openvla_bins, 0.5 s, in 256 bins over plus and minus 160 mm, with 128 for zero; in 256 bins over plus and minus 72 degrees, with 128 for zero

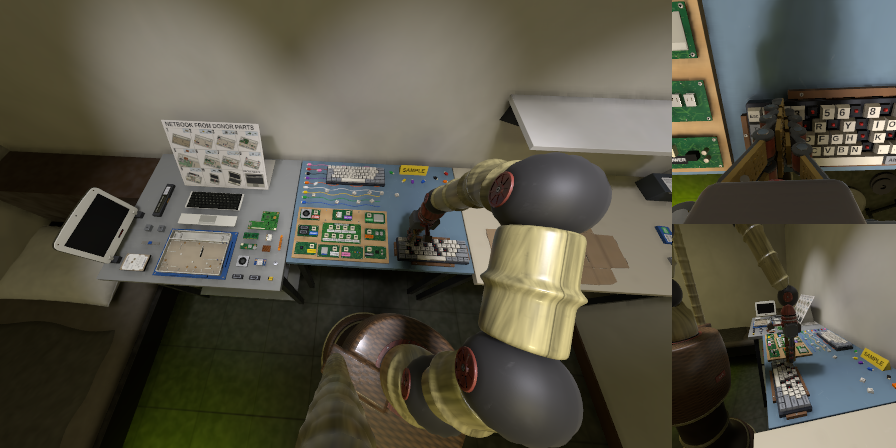R 316 53 941, -1 45 89, 100 5 -2, 0. Base. Camera 919, 0 -45 -90

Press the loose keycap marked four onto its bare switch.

124 75 138 128 123 117 50 128 128 128
